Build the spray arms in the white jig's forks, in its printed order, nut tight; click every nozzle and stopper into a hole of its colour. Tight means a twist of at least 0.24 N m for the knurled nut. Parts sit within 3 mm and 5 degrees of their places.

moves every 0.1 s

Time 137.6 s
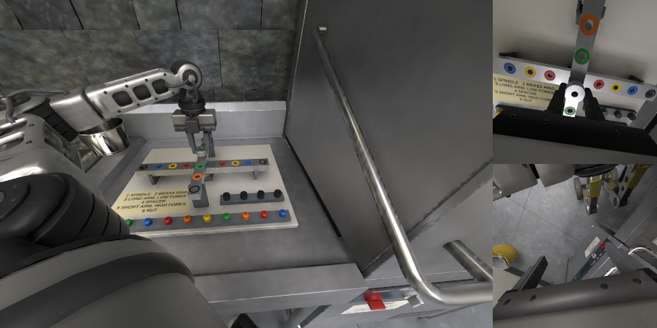C538 R582530218500600500424500565110e606509159 L466570362500600500600500494033e408528321 E540538

L500501500501551500500
L500501500501551500500
L500501500500551500500
L500501500500550500500
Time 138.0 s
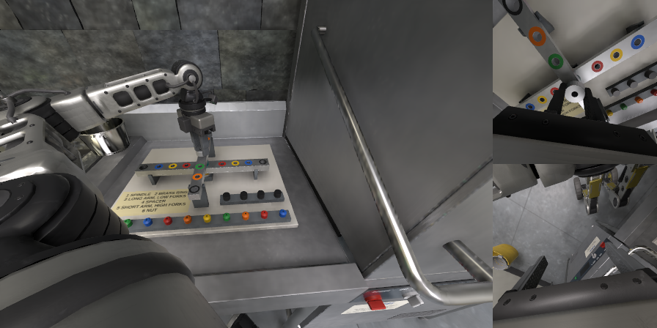C538 R582530218500600500424500565110e606509159 L466570362500600500567500426033e408528321 E540538

L499501500500550499500
L499501500500551499500
L499501500500551500500
L499501500500551500500
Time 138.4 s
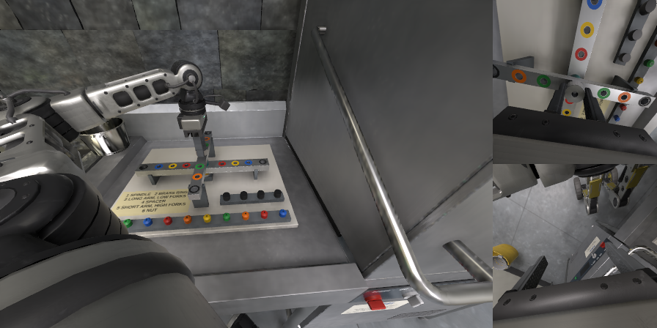C538 R582530218500600500424500565110e606509159 L466570361500600500497500400033e408529321 E540538

L499501500500550500500
L499501501500550499500
L499501501500551499500
L500502501500551500500
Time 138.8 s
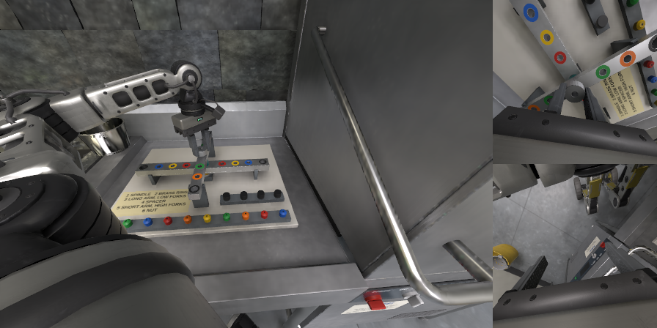C538 R582530218500600500424500565110e606509159 L466570361500600500428500430033e408529321 E540538

L500502501501551500500
L500502501500550500500
L500501501500550499500
L500501501500551499500
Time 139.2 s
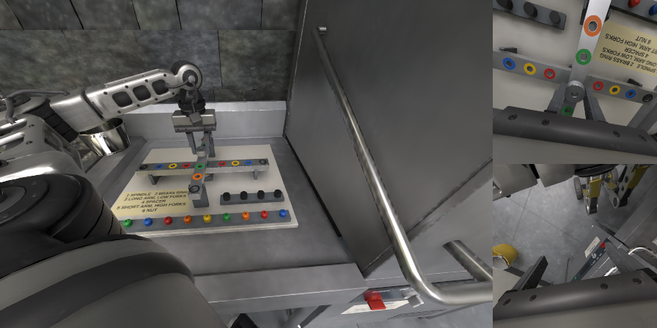C538 R582530218500600500424500565110e607509159 L466570361500600500400500500033e408529321 E540538

L500502501500547500500
L500501501500529500500
L500501501500511499500
hold
